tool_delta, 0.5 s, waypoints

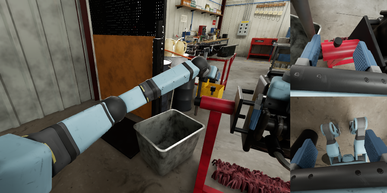R 287 189 247, 0 100 0, 77 0 -64, 94. L 336 215 735, 63 45 64, 72 -3 -69, 66. Camera 1222, 0 41 91, 100 0 0

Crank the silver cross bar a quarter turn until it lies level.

R500500500 L537452464466511515500
